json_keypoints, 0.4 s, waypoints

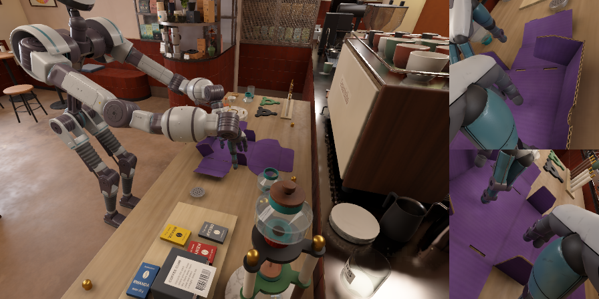R 965 -133 52, 21 0 -98, 1 100 0, 119, tips 22 -14 152, 34 129 154, 9 130 155. L 821 -3 33, 1 0 -100, -64 77 0, 49, tips 21 -10 153, 21 -106 155, 8 -54 93. Base. Camera 1145 -990 693, -23 79 -57, 96 29 1
{"right": {"points": [940.5, -132.7, 169.2, 964.9, -202.2, 51.6, 966.1, -63.2, 51.9], "thumb": [21.9, -13.7, 151.9], "index": [33.5, 129.4, 153.8], "middle": [9.5, 129.7, 154.7]}, "left": {"points": [820.0, -3.2, 153.3, 798.8, 23.9, 33.3, 842.9, -29.2, 33.4], "thumb": [20.9, -10.5, 153.3], "index": [21.1, -105.5, 154.7], "middle": [8.4, -54.3, 93.2]}, "base": [0.0, 0.0, 0.000]}

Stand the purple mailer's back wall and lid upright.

{"right": {"points": [937.0, -132.6, 172.2, 961.3, -202.2, 54.7, 962.6, -63.2, 55.0], "thumb": [21.8, -13.7, 152.1], "index": [33.6, 129.5, 154.1], "middle": [9.0, 129.9, 155.1]}, "left": {"points": [817.0, -2.1, 156.7, 795.6, 25.1, 36.7, 839.9, -28.3, 36.7], "thumb": [21.0, -10.1, 153.3], "index": [21.2, -105.8, 154.7], "middle": [8.4, -54.3, 93.4]}}
